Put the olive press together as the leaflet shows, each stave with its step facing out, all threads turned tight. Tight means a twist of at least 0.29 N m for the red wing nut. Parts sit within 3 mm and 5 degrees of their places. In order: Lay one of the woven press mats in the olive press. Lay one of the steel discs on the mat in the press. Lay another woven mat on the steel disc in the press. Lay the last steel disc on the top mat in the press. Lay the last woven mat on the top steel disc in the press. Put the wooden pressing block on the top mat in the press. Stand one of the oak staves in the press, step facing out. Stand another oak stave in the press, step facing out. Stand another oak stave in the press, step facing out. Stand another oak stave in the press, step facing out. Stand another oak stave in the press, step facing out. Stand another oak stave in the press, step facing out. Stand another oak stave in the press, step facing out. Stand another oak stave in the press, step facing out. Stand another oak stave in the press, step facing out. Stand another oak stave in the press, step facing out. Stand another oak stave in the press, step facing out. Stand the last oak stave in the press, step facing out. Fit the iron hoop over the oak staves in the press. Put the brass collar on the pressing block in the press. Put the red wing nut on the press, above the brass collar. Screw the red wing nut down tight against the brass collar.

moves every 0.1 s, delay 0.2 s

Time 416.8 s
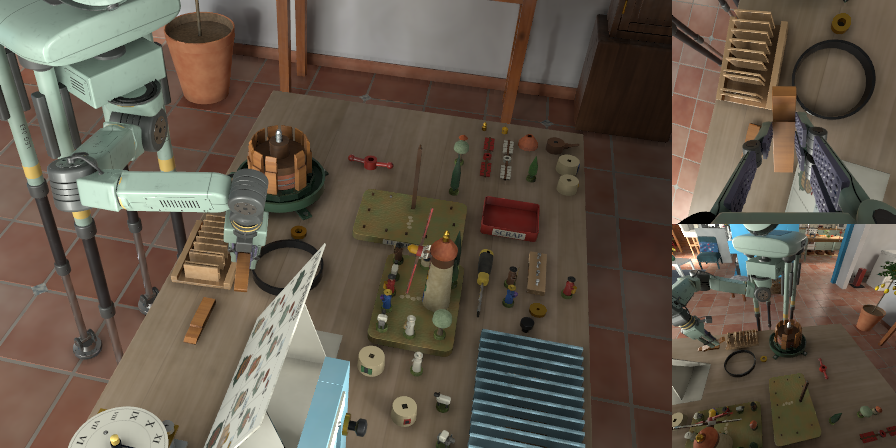C541 R452769543486593533599513505027e372724542

R518486558525488508500e540513496
R522489557527492507500e541523495
R525493556529497506500e534529496
R526499557531501504500e527537496
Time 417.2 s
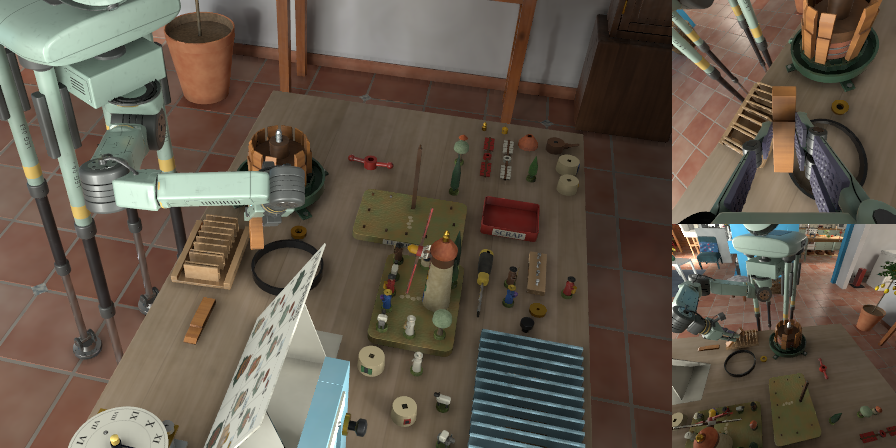C541 R460763571465571562593518531027e391728541

R525504555531504502500e519545496
R524509555533506501500e514555497
R521512551531507501500e508558500
R515515545525506501500e503550502
